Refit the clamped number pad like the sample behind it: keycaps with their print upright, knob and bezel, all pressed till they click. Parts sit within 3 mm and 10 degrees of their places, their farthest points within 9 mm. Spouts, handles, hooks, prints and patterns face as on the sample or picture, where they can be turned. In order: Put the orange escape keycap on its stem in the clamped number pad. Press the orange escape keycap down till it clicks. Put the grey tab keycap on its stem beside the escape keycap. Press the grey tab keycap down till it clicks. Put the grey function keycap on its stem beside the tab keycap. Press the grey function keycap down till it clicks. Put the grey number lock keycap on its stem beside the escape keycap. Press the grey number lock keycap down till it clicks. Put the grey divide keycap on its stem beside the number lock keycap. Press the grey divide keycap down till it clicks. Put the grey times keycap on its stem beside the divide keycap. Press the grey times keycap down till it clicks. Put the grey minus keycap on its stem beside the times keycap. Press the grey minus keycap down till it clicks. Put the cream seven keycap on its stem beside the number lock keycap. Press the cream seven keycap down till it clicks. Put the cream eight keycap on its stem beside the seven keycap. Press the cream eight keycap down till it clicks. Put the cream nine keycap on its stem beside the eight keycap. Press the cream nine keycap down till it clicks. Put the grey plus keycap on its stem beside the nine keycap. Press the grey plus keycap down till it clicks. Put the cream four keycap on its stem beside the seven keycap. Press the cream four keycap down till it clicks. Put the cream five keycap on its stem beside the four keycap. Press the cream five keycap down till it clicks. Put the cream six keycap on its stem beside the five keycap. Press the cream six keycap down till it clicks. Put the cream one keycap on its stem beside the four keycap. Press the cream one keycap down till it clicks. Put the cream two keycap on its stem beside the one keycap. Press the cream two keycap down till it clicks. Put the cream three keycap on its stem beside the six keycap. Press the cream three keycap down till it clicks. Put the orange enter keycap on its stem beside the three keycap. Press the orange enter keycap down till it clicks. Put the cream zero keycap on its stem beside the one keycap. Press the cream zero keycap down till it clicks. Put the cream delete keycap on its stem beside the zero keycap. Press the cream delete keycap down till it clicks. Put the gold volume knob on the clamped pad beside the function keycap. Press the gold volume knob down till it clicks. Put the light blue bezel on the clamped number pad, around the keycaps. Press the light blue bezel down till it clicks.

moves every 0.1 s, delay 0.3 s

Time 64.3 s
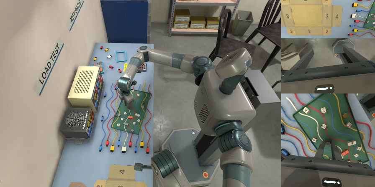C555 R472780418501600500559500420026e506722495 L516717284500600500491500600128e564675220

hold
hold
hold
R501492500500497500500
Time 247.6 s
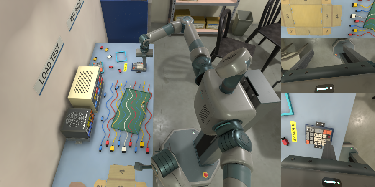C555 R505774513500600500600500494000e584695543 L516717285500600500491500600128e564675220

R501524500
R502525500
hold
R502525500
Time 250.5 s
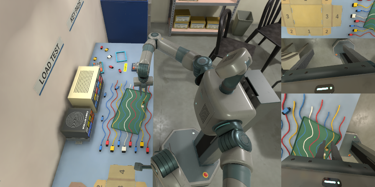C555 R501770435500600500600500506023e522712517 L516717285500600500491500600128e564675220

R500512485
hold
hold
hold
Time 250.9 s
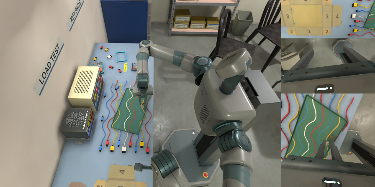C555 R500773418500600501599500510023e508717501 L516717284500600500491500600128e564675220

hold
hold
hold
hold
R501506500
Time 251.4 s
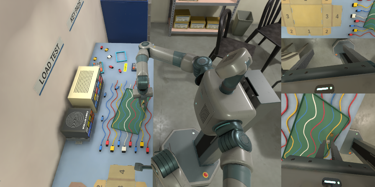C555 R500774417500600500599500511023e508717501 L516717284500600500491500600128e564675220

R500512500
R500515500
R500513501
R501509501
hold
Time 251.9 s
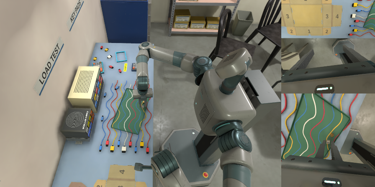C555 R500777417500600500599500511023e509718501 L516717284500600500491500600128e564675220

hold
R501499500500500500490
hold
hold
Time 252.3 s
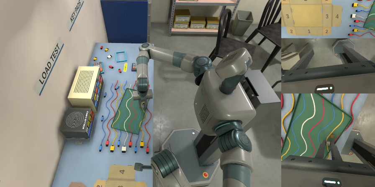C555 R500780417500600500599500511023e509720501 L516717284500600500491500600128e564675220

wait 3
R501493501500503501500
R501486502500507501500
R501477510500514500500
R502474520500519500500e509480515
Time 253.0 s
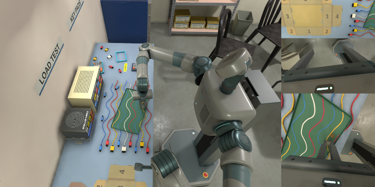C555 R500780417500600500599500511016e509720501 L516717284500600500491500600128e564675220

R503478534500522500500
R505485546500523500500
R505492554500524499500
R505496558500524500500
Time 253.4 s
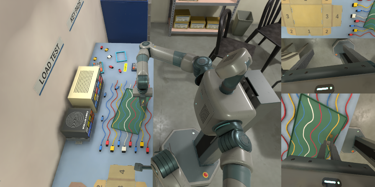C555 R500773421500600500600500494016e512715506 L516717284500600500491500600128e564675220

R505499558501524500500
R505499558501523500500
R505499557501524500500
R505499558500524500500
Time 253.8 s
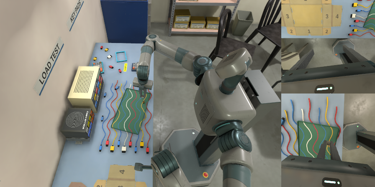C555 R501770438500600500595500467016e528711521 L516717285500600500491500600128e564675220

R505500558500524500500
R505499558500523500500
R505499557500523500500
R505499557501524500500
